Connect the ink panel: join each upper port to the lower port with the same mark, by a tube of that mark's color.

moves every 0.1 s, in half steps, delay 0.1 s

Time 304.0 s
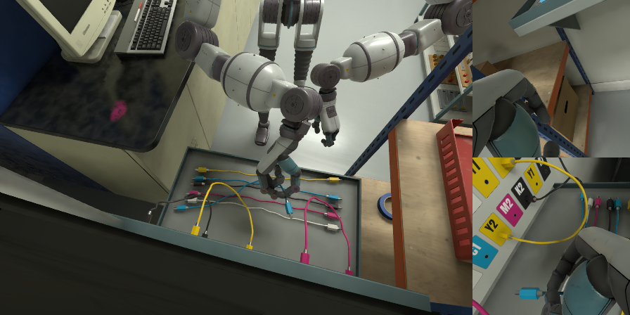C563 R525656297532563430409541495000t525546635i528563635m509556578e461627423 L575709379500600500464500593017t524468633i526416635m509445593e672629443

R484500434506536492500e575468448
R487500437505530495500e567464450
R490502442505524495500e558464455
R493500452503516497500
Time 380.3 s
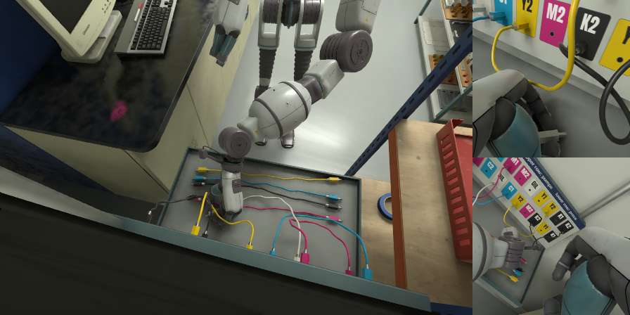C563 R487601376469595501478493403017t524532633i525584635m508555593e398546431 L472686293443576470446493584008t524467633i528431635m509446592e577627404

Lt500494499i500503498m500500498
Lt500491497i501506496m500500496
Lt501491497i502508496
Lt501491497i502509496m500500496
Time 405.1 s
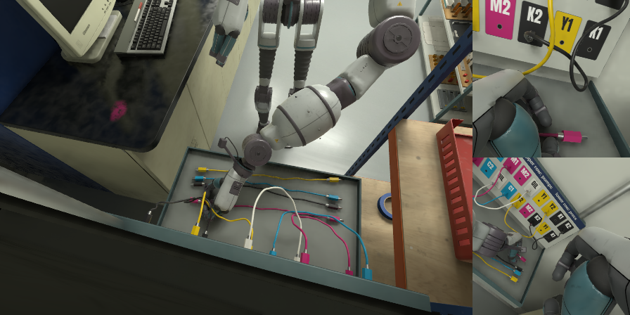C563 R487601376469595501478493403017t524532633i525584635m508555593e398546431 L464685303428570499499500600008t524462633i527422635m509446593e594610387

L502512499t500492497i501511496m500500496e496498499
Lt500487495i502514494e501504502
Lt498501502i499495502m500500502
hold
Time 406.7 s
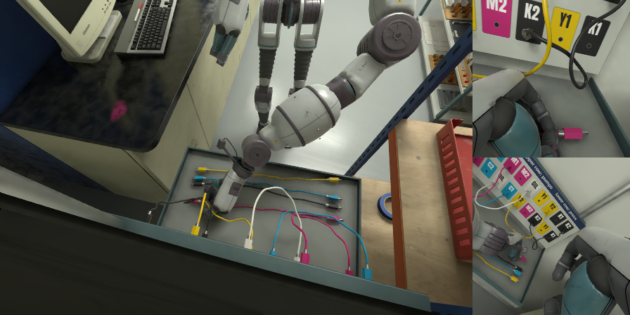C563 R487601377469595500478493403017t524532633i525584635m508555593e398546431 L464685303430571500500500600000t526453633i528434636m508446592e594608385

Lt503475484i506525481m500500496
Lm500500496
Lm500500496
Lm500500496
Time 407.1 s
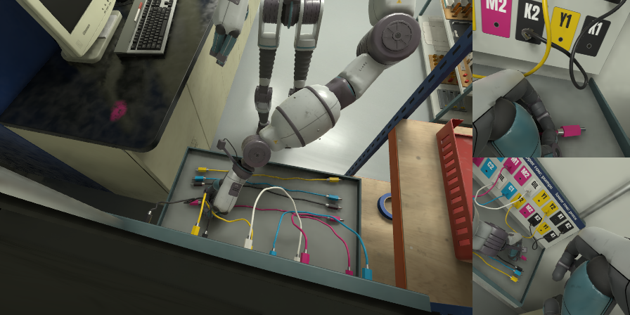C563 R487601376469595501478493403017t524532633i525584635m508555593e398546431 L464686303430571500500500600000t526451632i528435636m509446588e593608386

Lm500500496
Lm500500496
L501500502m500500496
L501488502m500500497
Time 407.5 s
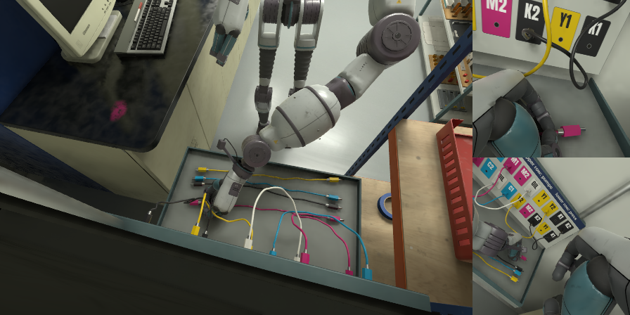C563 R487601376469595500478493403017t524532633i525584635m508555593e398546431 L464686303430571500500500600000t526451632i528435636m509445583e593608386

L500474500m500499497
L499464498t502478487i505522484
L499474502t501482489i504519487m500499497e508484492
Lt500485492i503515490m500499497e503490495
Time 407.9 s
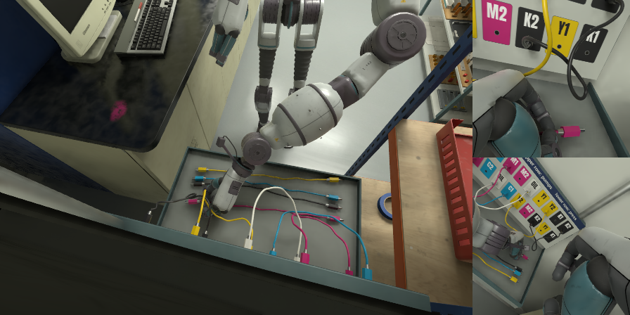C563 R487601376469595500478493403017t524532633i525584635m508555593e398546431 L464681302430571500499500600000t526451633i528435636m509445579e596607384

Lt500489494i503513492m500499498
Lm500500501
Lt500488494
hold
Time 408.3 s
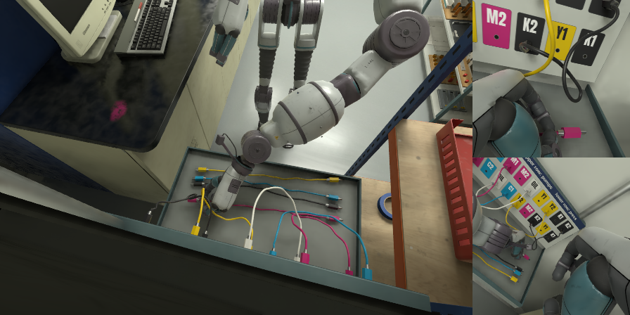C563 R487601376469595500478493403017t524532633i525584635m508555593e398546431 L464680303430571500499500600000t526452633i528434636m509444576e596605384

Lm500500501
hold
hold
L510502512502496501500
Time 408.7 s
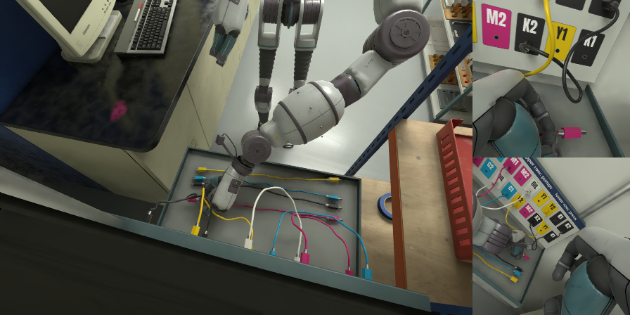C563 R487601376469595500478493403017t524532633i525584635m508555593e398546431 L464680303429571500499500600000t526452633i528434636m509444578e596605384

L520500528505490503500
L538498554508482506500e562546530
L549492574511474509500e578558543
L561492585511468511500t500485492i503515490e583564554
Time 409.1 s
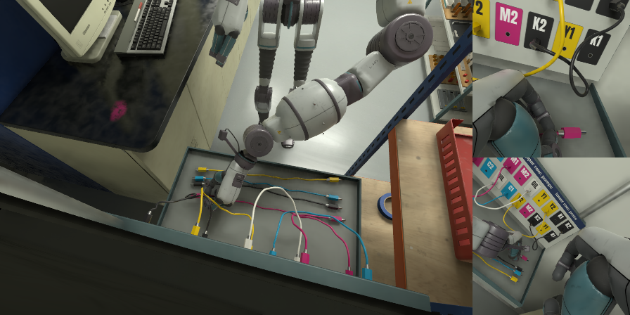C563 R487601376469595501478493403017t524532633i525584635m508555593e398546431 L468679308428570497493496600000t526452633i528434636m509444578e603610387

L563490586513466511500t501483490i504518488e574560558
L557482571513466511500t501480488i504520486e560548552
L549476549514466513500t502478486i505522483e543536542
L542472526516466512500t502476484i505524481
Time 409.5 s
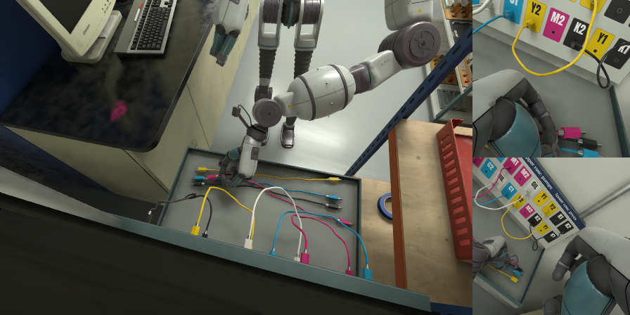C563 R487601376469595500478493403017t524532633i525584635m508555593e398546431 L480676324425565485470487594000t526451633i528434636m509444578e619622398

L537464506515466510500t503475483i506525480
L534458497515466510500
L530462496513466511500e499510511
L520476497508478506500e497506505
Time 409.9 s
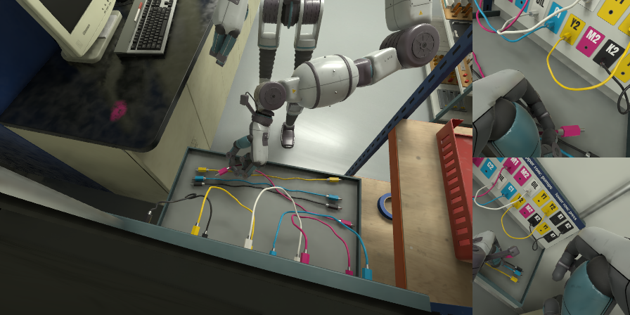C563 R487601376469595500478493403017t524532633i525584635m508555593e398546431 L489668327425560473450474582000t526451633i528434636m509444578e623627403

Le496502501
L500502500502498499500t503476485i506524482
Lt502480488i505521485m500500499
Lt501484490i504518488m500499497
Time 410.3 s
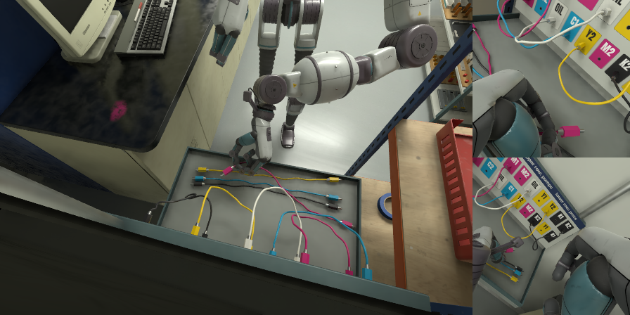C563 R487601376469595501478493403017t524532633i525584635m508555593e398546431 L491665326426559468443469576000t526451633i528434636m509444578e622628404

Lt500487493i503514491m500499498
Lt500488494i503513492m501500500
Lm500501502
Lt500488493
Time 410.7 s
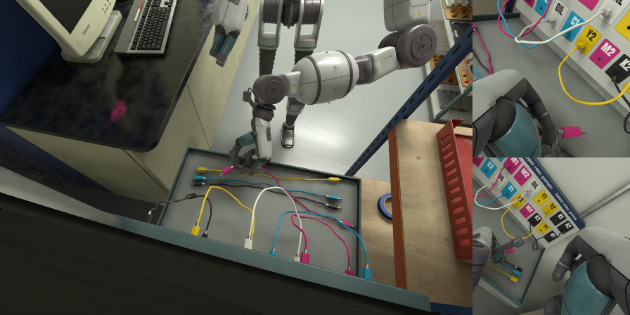C563 R487601376469595501478493403017t524532633i525584635m508555593e398546431 L491665326426559468442469576000t526451633i527434637m509443576e622628404

Li503514491
Lm500500501
L501500498501498502500
L511496495503494503500
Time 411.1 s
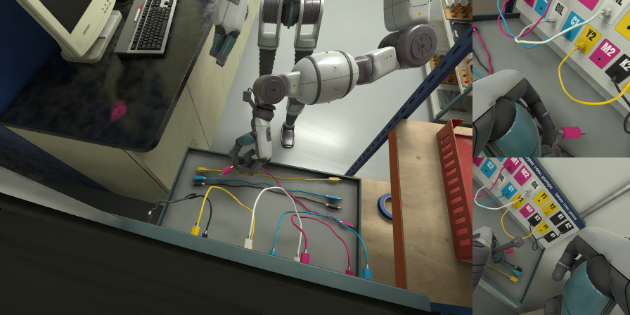C563 R487601376469595501478493403017t524532633i525584635m508555593e398546431 L491665326426559468442469576000t526451634i528434637m509444578e622628404

L522492490505488505500
L536484480510478506500e505502503
R500500500 L540482472513470509500e498502501
L533480462513466511500t500487492e483502498
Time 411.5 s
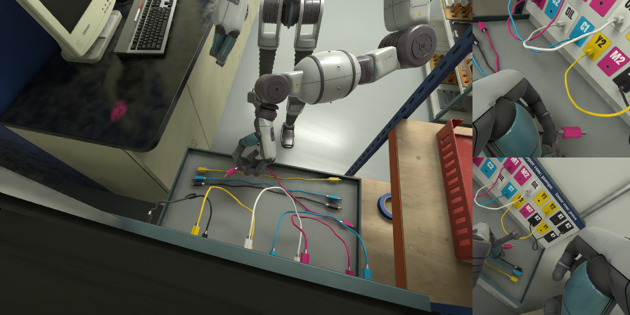C563 R487601376469595501478493403017t524532633i525584635m508555593e398546431 L496663324427558464437465569000t526451634i528434637m509444578e623628405

L516486454513464511500t501484490i504517488e457512503
L496488441515464510500t501481489i504519486e422524509
L481496433515464510500t502479487i505522484
L469498424513464511500t502477485i505524482
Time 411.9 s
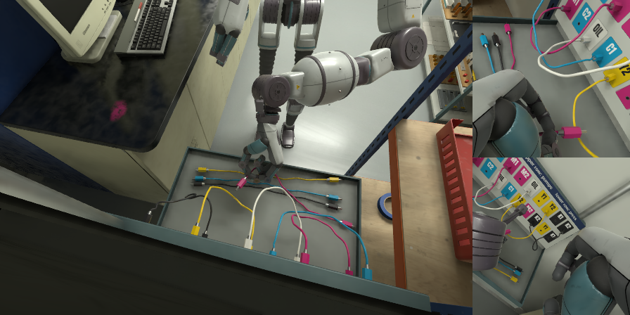C563 R487601376468595501478493403017t524532633i525584635m508555593e398546431 L500660314433557452426453548000t526451633i528434637m509444578e615631406

L465496418513466509500t503475483i506526480
L464498416510470508500e400464468
L467500418508476506500e411456464
L472500423505484505500e425456469
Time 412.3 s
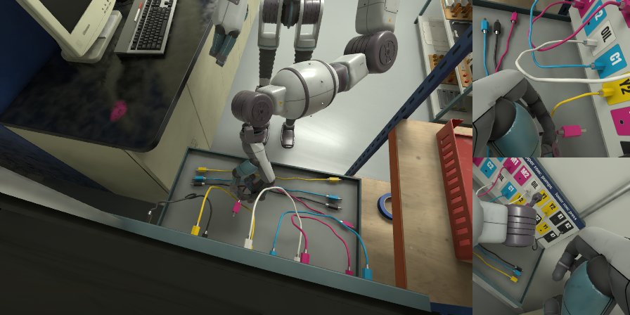C563 R487601376468595501478493403017t524532633i525584635m508555593e398546431 L494660297441558443421444525000t526451633i528435637m509444578e594628401

L479500437502490501500e439462475
L486498456
L493498475500498500500
L499500488i506525480
